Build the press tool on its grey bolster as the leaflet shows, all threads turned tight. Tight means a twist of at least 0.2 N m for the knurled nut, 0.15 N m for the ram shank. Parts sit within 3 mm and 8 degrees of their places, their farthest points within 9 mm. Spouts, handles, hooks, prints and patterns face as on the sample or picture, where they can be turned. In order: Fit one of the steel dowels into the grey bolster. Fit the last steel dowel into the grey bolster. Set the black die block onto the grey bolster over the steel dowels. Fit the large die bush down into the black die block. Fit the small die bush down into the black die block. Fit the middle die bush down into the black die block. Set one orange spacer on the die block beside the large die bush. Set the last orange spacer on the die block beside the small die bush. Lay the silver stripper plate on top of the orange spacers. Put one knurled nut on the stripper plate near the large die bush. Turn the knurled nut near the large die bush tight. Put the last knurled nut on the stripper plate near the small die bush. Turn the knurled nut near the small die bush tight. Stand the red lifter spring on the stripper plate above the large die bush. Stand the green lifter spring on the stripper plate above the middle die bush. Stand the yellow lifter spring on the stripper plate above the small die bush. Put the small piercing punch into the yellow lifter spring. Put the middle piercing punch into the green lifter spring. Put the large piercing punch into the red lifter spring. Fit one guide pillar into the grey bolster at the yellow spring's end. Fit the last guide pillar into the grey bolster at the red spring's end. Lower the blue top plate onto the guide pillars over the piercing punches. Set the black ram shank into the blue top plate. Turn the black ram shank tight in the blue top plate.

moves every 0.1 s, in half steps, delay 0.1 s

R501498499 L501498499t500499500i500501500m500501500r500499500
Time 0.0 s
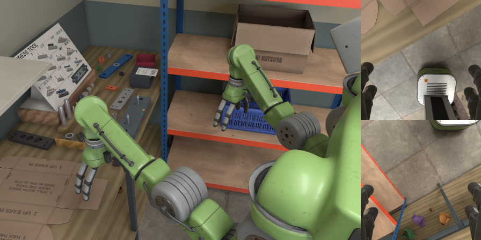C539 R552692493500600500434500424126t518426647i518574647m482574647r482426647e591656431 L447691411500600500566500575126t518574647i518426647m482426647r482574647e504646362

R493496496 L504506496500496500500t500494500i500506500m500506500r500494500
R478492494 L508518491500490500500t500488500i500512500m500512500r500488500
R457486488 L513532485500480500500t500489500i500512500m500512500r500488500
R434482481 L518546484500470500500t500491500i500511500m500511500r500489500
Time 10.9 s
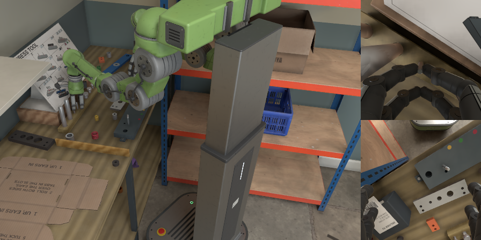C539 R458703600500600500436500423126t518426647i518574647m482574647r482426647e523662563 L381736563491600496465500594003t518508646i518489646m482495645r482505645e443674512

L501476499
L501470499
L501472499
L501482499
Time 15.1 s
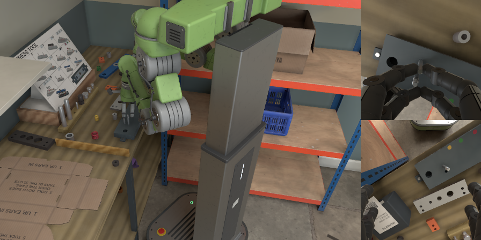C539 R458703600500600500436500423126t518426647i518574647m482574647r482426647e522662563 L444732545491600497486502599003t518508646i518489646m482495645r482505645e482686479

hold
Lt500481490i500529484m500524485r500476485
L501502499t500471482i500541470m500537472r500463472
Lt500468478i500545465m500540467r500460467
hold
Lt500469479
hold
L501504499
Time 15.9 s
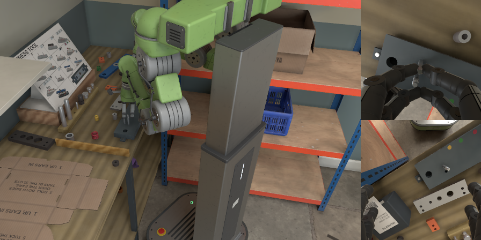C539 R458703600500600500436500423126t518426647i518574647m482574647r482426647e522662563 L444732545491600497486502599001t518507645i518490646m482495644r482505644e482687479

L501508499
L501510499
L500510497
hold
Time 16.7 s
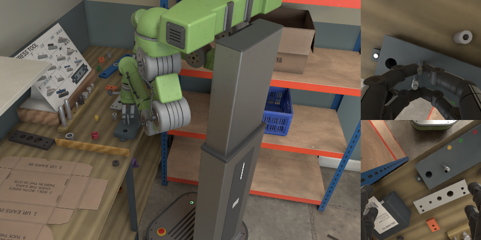C539 R458703600500600500436500423126t518426647i518574647m482574647r482426647e522662563 L444733545491600497486502599001t518507645i518490646m482495644r482505644e482687479

L504522498500500497500
L501520499498500496500
L500516497
hold
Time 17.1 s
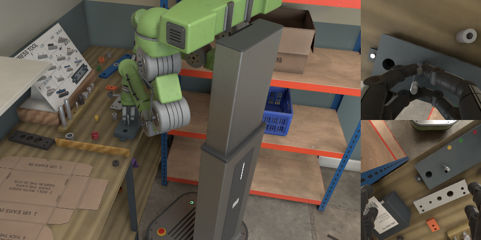C539 R458703600500600500436500423126t518426647i518574647m482574647r482426647e522662563 L444736545492600496486502599001t518507645i518490646m482495644r482505644e482688479

hold
L503502497500500500500t500475485i500539474m500534476r500466476
L503498497501500501500t500480489i500532481m500527483r500473483
L501498499t500486494i500524488m500519490r500481490
L501498499t500489495i500519491m500515492r500485492
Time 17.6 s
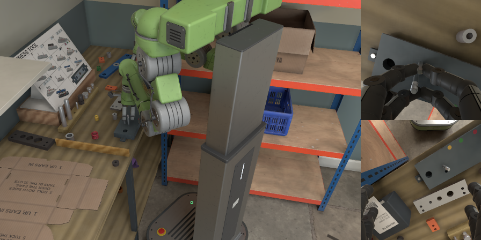C539 R458703600500600500436500423126t518426647i518574647m482574647r482426647e522662563 L444736545491600497486502599001t518507645i518490646m482495645r482505644e482688479

Lt500491496i500516493m500512494r500488494
Lt500492497i500514495m500510496r500490496
Lt500502500i500499500m500509496r500491496
hold
Li500499500
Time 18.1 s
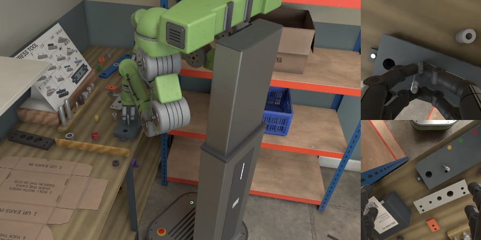C539 R458703600500600500436500423126t518426647i518574647m482574647r482426647e522662563 L444736545491600497486502599007t518511646i518488646m482494645r482506645e483688478

Lt500502500i500498500
Lt500502500
Lt500502500
Lt500502500i500498500
Lt500503500
Lt500503500
Li500498500
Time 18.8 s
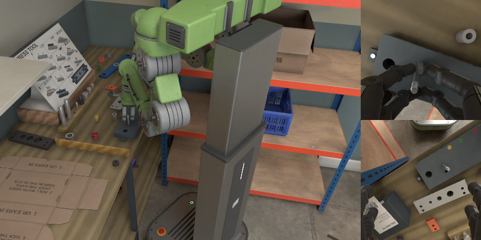C539 R458703600500600500436500423126t518426647i518574647m482574647r482426647e522662563 L444736545491600497486502599013t518515647i518485647m482494645r482506645e483688478

hold
hold
L501486499
L501474499
L501470499
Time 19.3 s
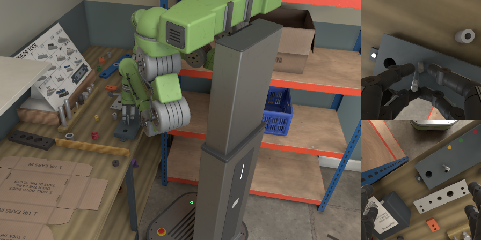C539 R458703600500600500436500423126t518426647i518574647m482574647r482426647e522662563 L444733545491600497486502599016t518516647i518484647m482494645r482506645e482687479

L501474499
L501482499
hold
hold
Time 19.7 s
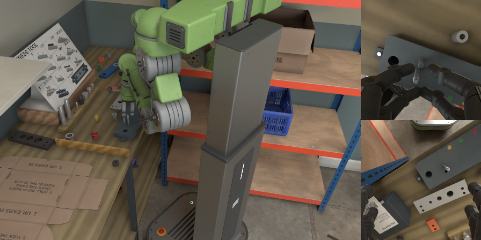C539 R458703600500600500436500423126t518426647i518574647m482574647r482426647e522662563 L444730545491600497486502599016t518516647i518484647m482494645r482506645e482686479

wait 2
R501486501 L497484500500502500500m500490501r500510501
R500474506 L486468503500506500500m500489501r500511501
R497470527e477498522 L459460514499516499500
R492476553e470494535 L431462523498528496500m500495501r500505501e484484526
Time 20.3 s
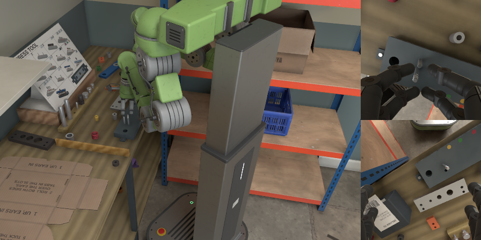C539 R458700601500600500436500423126t518426647i518574647m482574647r482426647e520661565 L442725546491600497489502599016t518516647i518484647m482487646r482513646e480682482

R487494575 L409476533497538494500e450468560
R486514583 L399490537497544494500e441466563
R487522581e472504548 L394494537498546496500
R491522571e479498540 L395496536500546497500
